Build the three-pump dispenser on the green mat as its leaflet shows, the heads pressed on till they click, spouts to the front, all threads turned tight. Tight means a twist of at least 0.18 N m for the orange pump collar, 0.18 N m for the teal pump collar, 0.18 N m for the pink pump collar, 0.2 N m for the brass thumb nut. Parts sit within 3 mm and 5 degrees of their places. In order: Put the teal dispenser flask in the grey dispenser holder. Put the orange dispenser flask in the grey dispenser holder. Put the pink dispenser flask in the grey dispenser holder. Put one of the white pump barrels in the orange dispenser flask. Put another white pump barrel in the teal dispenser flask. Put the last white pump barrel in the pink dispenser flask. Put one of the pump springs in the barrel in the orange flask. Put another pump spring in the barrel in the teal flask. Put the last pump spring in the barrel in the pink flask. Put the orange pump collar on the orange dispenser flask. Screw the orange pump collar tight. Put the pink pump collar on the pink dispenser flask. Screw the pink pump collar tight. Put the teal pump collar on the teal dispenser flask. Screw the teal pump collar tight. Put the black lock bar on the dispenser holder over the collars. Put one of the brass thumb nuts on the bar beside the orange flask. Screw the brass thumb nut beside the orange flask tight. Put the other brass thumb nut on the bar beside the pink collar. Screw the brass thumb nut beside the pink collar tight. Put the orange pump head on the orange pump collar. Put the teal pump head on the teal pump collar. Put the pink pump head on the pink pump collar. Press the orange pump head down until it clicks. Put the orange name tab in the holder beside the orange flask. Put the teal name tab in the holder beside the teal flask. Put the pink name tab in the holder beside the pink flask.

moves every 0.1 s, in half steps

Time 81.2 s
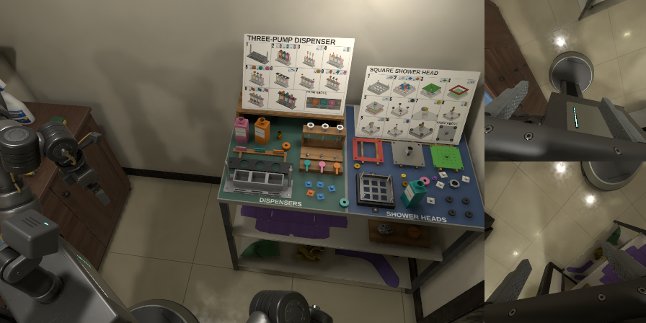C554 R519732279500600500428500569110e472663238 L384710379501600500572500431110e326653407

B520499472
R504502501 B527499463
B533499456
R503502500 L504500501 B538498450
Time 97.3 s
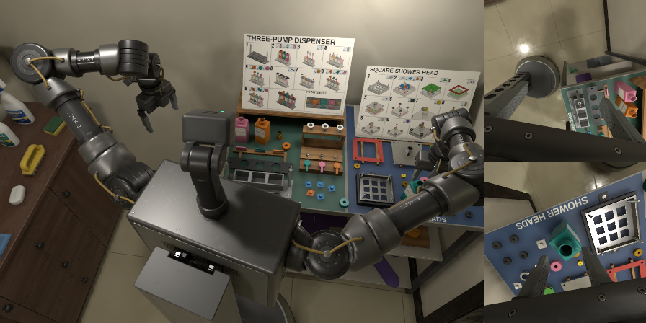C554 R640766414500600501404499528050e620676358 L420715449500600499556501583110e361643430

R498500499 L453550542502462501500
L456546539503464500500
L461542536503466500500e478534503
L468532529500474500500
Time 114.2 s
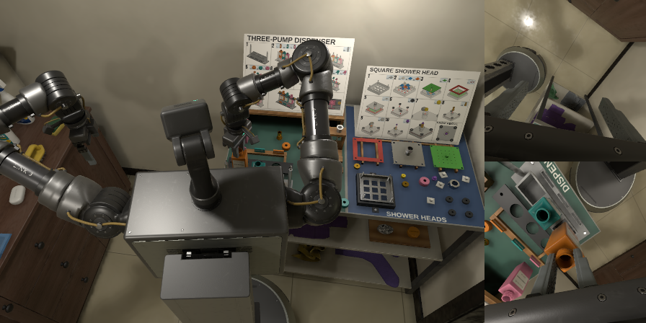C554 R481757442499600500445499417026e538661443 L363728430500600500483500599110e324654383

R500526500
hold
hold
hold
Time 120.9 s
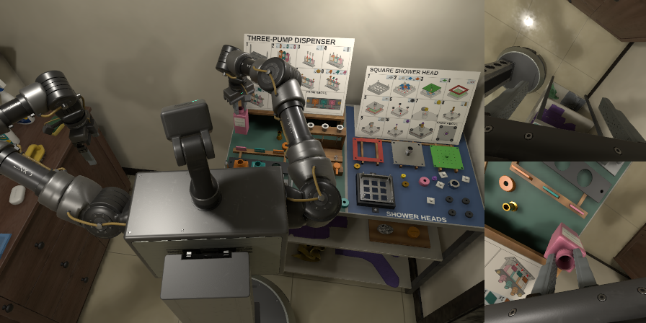C554 R482757497499600500419499441026e516674446 L363728430500600500483500599110e324654383

R520400463500498500500
R531410446
R540420430500498500500
R546434419500496500500e590432473
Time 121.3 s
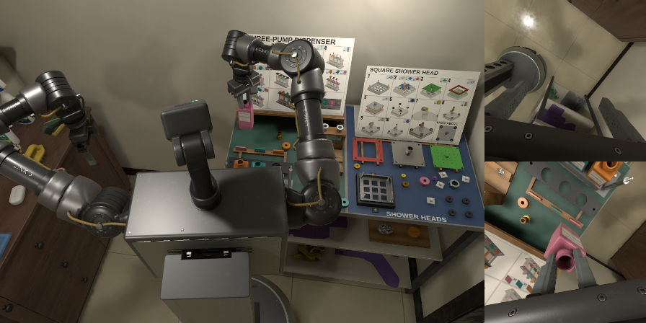C554 R488740487499600500420500440026e531658442 L363728430500600500483500599110e324654383

R549444412e589428462
R548458406497498500500e586440459
R550468403497498500500e585458464
R552484401497496500500e587476468
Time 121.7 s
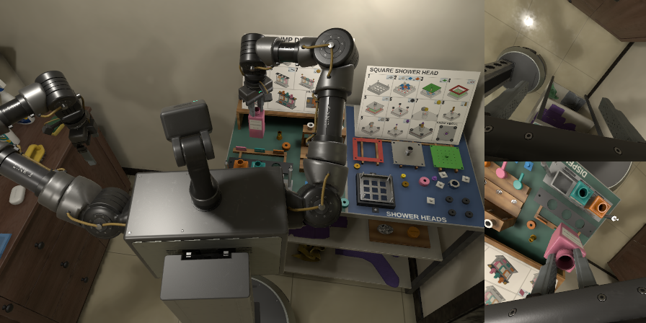C554 R500730465499600501422500438026e550645434 L362728430500600500483500599110e324654383

R554498401
R552518404498498499500
R550540407498498499500
R540566420497496500500
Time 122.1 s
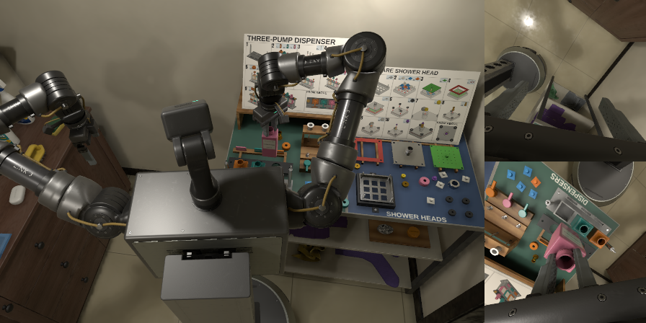C554 R511735445500600501423500436026e566646429 L363728430500600500483500599110e324654383

R531586438e532546514
R520596460498498499500
R510594480500498500500
R504578491
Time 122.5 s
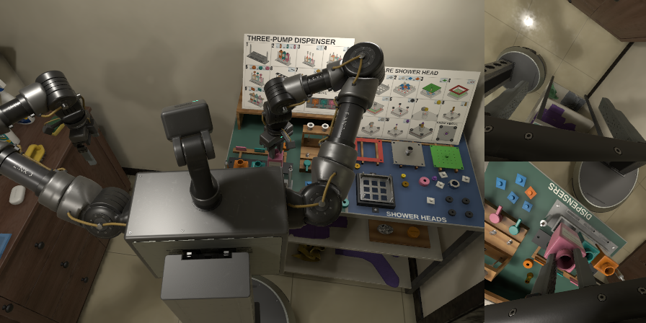C554 R514755437499600500424500435026e570657434 L363728430500600500483500599110e324654383

R501554496e498552523
R500526497
hold
hold
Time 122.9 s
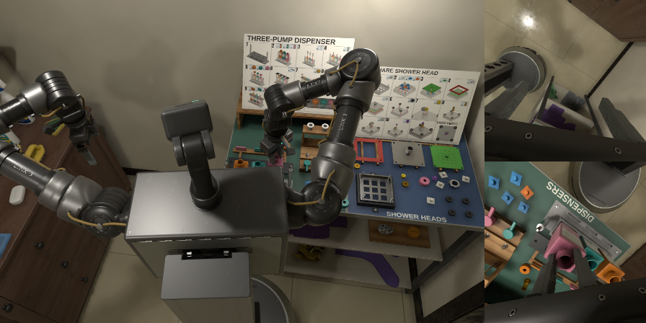C554 R514761437499600500424500435026e569665437 L363728430500600500483500599110e324654383

hold
R502516501
R502534501500498500500
R502542501
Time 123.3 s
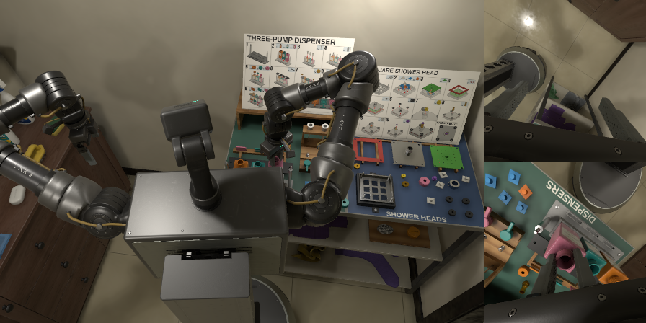C554 R514765437499600500425500434026e569667438 L363728430500600500483500599110e324654383

R500542500
R498540499
R498534499
R500520500
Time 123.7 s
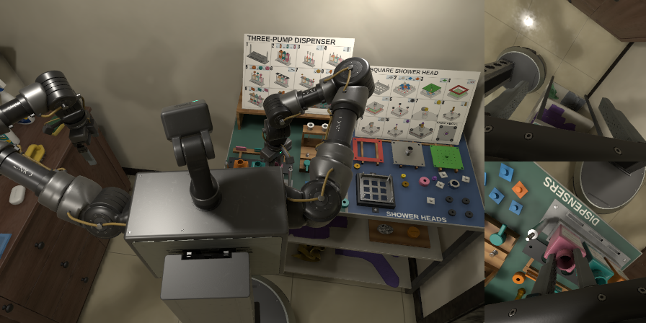C554 R514773437499600500425500434026e568675441 L363728430500600500483500599110e324654383

hold
hold
hold
R500500500500500500516
hold
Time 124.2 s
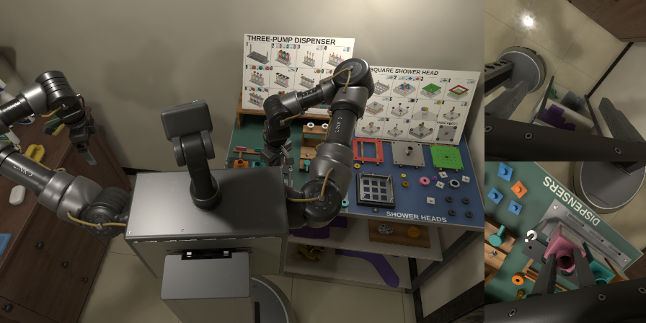C554 R514774437499600500425500434026e568676441 L363728430500600500483500599110e324654383

hold
hold
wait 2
R503476502500498500500
R508452509500494500503
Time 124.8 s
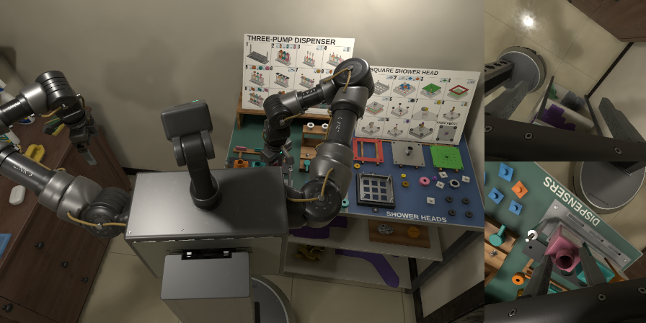C554 R514772437499600500425500434042e568674441 L363728430500600500483500599110e324654383

R521434526500486500500e529444472
R535426544500478500500
R549432564500474500500
R558448579500472500500
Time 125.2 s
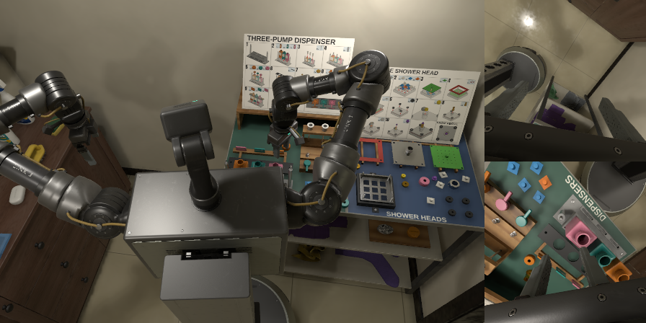C554 R521757446499600500435500424045e576664433 L363728430500600500483500599110e324654383

R565466586500470500500
R567478588500468500500e520490483
R566490589501468498500
R566502589501468498500
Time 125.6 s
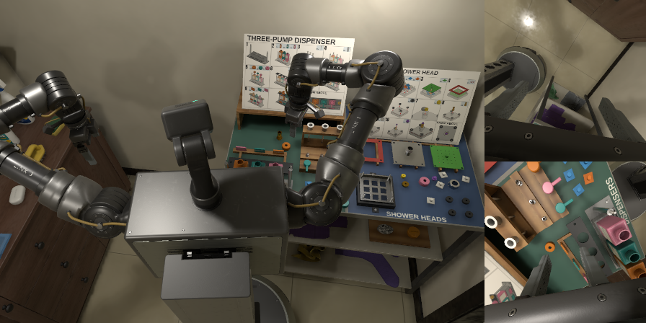C554 R534752463499600499452499412045e582662429 L363728430500600500483500599110e324654383

R565518586501468498500
R564532585501470498500
R555552576501472498500
R544566561501474498500
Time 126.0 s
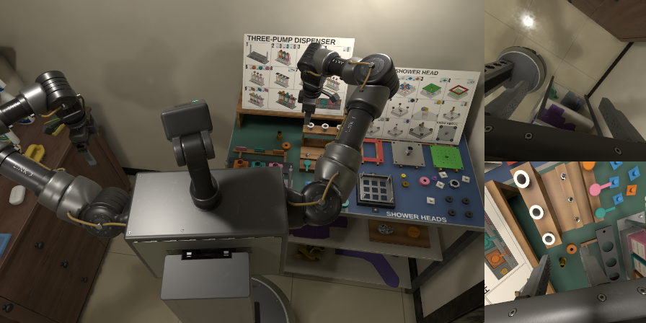C554 R549758483499600499475499403045e579667433 L363728430500600500483500599110e324654383

R525562536503482500500e493548520
R511550516503490500500e498540513
R502530504e501522506
R500510500
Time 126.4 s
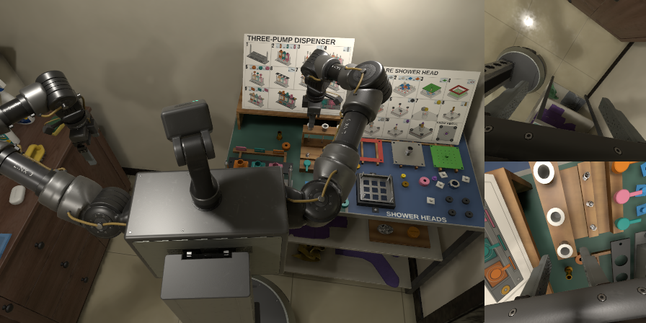C554 R553768488499600500484499401045e578675436 L363728430500600500483500599110e324654383

hold
hold
R498512499
R500524500
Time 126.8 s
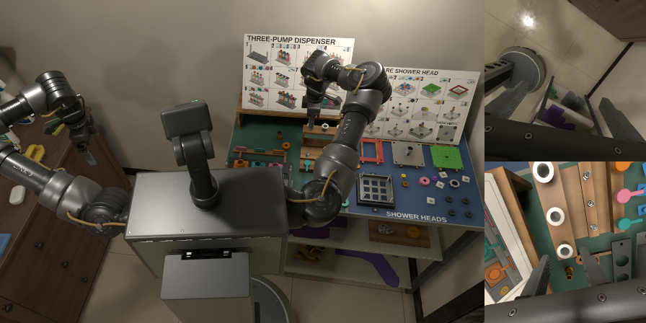C554 R553769488499600500484500401045e578676436 L363728430500600500483500599110e324654383

R500526500
R500522500
R500514500
hold
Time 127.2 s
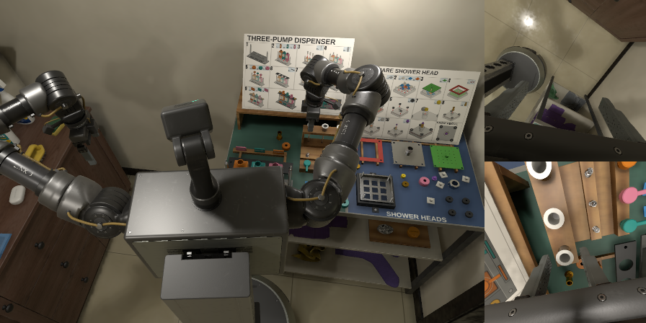C554 R553774488499600500484500401045e578679437 L363728430500600500483500599110e324654383

hold
R498500499500500500478
hold
hold
hold
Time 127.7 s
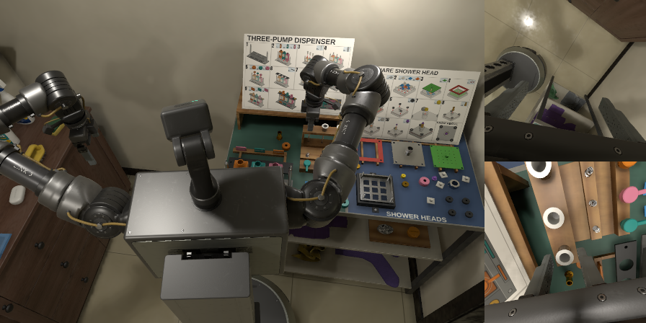C554 R552774488499600500484500401031e578679437 L363728430500600500483500599110e324654383

hold
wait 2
R501498498500500500496
hold
R500500500
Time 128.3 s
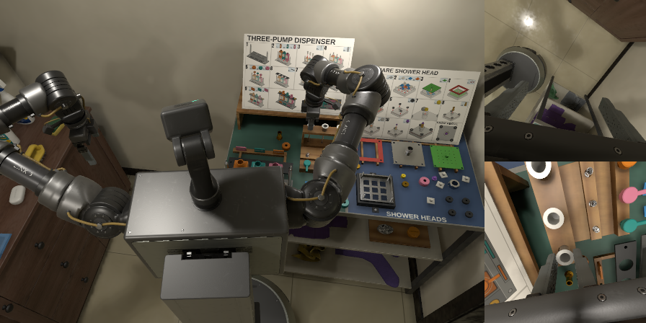C554 R553774488499600500484500401026e578679437 L363728430500600500483500599110e324654383

R500500500
R500496500
R500478500
R500454500
R500424500
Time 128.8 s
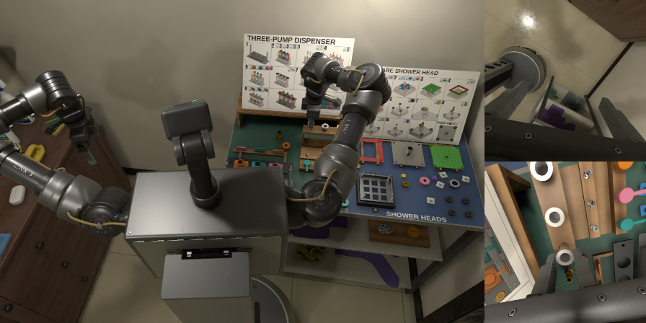C554 R552769488499600500484500401026e578676436 L363728430500600500483500599110e324654383

R501406498500498500500
R498394499500494500500
R494396495498488499500e483432482
R478404486498474499500
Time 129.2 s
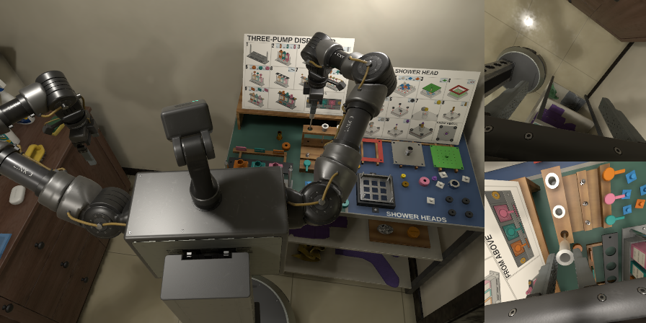C554 R552748487499600500489500401026e577663433 L363728430500600500483500599110e324654383

R458414473500462500500
R440430460500454500500
R427442450500452500500e479448482
R418454446500450500500e470442480
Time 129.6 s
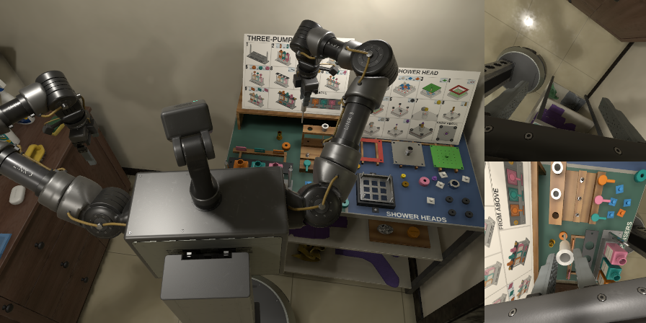C554 R540732480500600501521501402026e573651428 L363728430500600500483500599110e324654383

R415462444499450502500e466446482
R412472441497452500500
R410478440499452502500
R409484442499450502500
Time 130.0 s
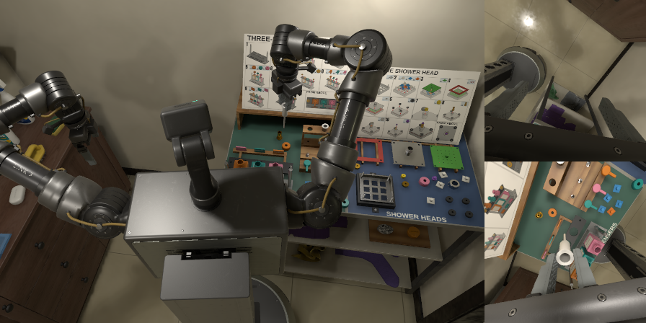C554 R521725467500600500555500416026e566641426 L363728430500600500483500599110e324654383

R409488442500450500500
R407496440500450500500
R407504440499452502500e446484505
R409514442499452502500e445496514
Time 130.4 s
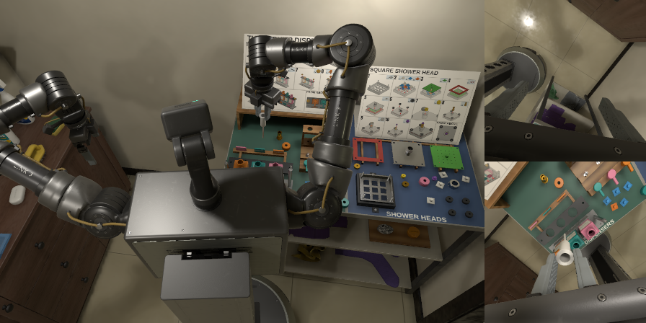C554 R504724456500600500579500439026e555637426 L363728430500600500483500599110e324654383

R410524443499450502500e442508521
R423540450499452502500
R438552459499458502500
R462550474502468501500
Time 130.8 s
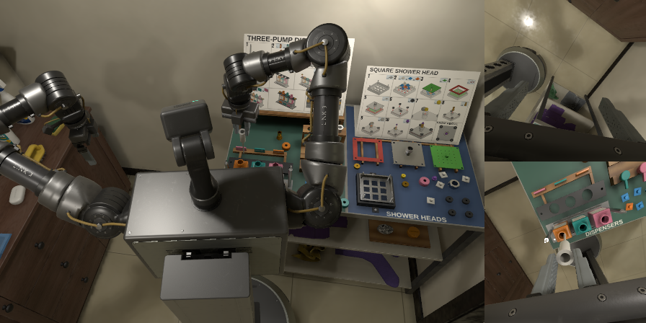C554 R484732444500600500597500474026e542641432 L363728430500600500483500599110e324654383

R482542487502478501500
R495524496500488500500
hold
hold
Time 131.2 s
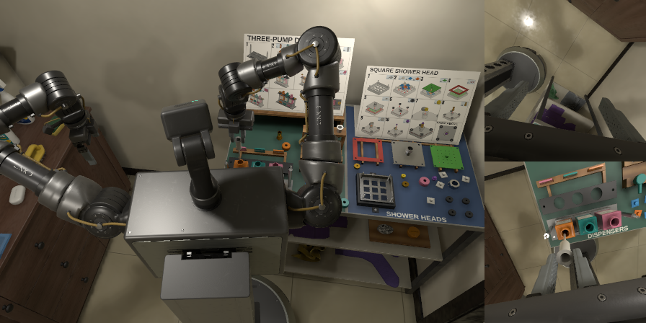C554 R482738442500600500599500485026e539644434 L363728430500600500483500599110e324654383

hold
R500522500
R500550500
R500574500
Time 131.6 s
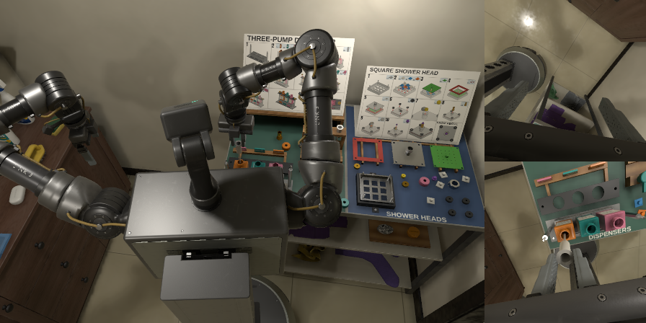C554 R482745442500600500599500484026e538647436 L363728430500600500483500599110e324654383

R502584501e484556531
R501578498e486548525
R501560498
R500550497
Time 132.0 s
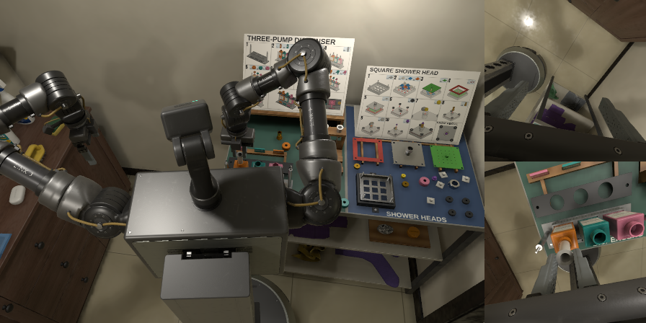C554 R482760442500600500599500484026e535658442 L363728430500600500483500599110e324654383

R500544500
R500542500
R500536500
R500520500
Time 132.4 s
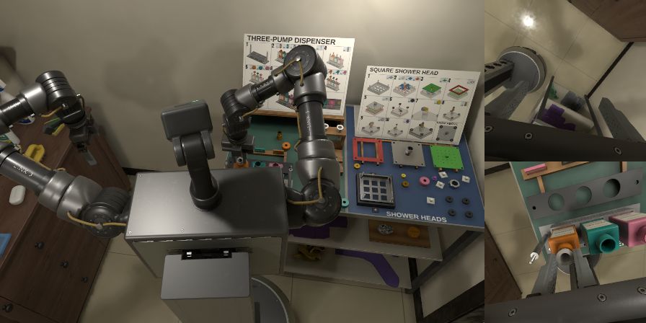C554 R482768442500600500599500484026e533665445 L363728430500600500483500599110e324654383

hold
R500500500
hold
R502500501500500500510
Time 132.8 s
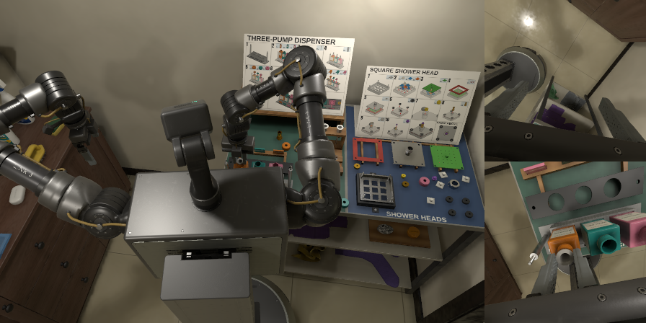C554 R482769442500600500599500484026e533666445 L363728430500600500483500599110e324654383

hold
hold
hold
hold
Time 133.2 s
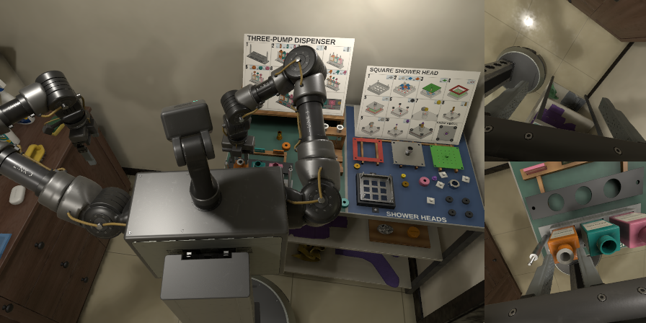C554 R482769442500600500599500484036e533666445 L363728430500600500483500599110e324654383

hold
hold
R503478500500502500500
R508454503500506500500
R524432511500512500500e536448479
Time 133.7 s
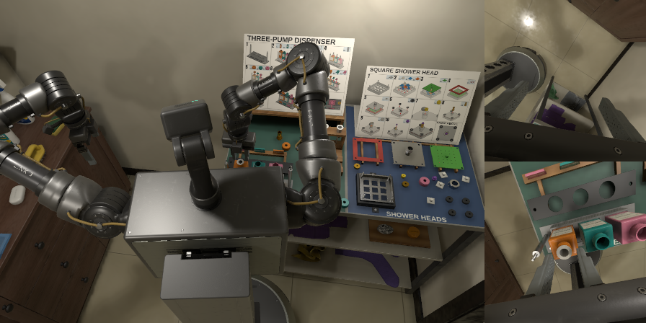C554 R483763443500600500598500481036e535662444 L363728430500600500483500599110e324654383

R543422520499518502509e556440472
R563428532499522502500
R582444541500522500500
R592462547500522500500
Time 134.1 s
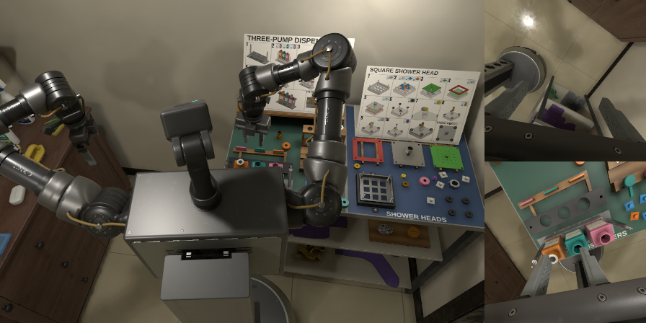C554 R498748450499600500594501466045e550652438 L363728430500600500483500599110e324654383

R596474549500522500500
R594484551498522499500
R597490550498522499500e561500476
R597498550501520498500
